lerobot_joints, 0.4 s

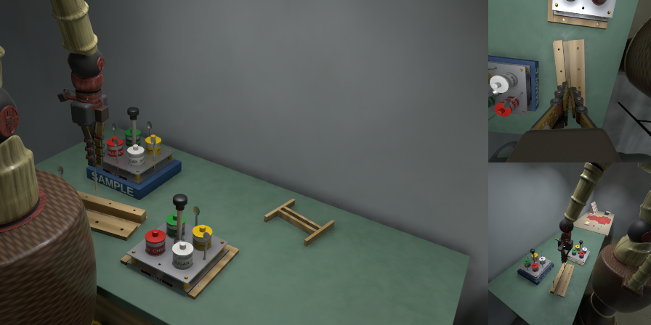R joints -28 3 44 111 2 21 97, 382 191 196, 0 1 -100, -95 -33 -1, 3. Torso joints 387. Base. Camera -297 -838 896, 69 52 -50, 64 -77 8
{"j1.pos": -28.0, "j2.pos": 2.6, "j3.pos": 44.4, "j4.pos": 111.2, "j5.pos": 1.6, "j6.pos": 21.2, "j7.pos": 97.4, "grip.pos": 2, "t1.pos": 386.6, "forward.pos": 0.0, "left.pos": 0.0, "turn_left.pos": 0.0}

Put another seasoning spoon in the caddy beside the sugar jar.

{"j1.pos": -14.7, "j2.pos": -4.0, "j3.pos": 44.7, "j4.pos": 118.8, "j5.pos": -0.1, "j6.pos": 20.3, "j7.pos": 88.6, "grip.pos": 0, "t1.pos": 386.6, "forward.pos": 0.0, "left.pos": 0.1, "turn_left.pos": 0.0}
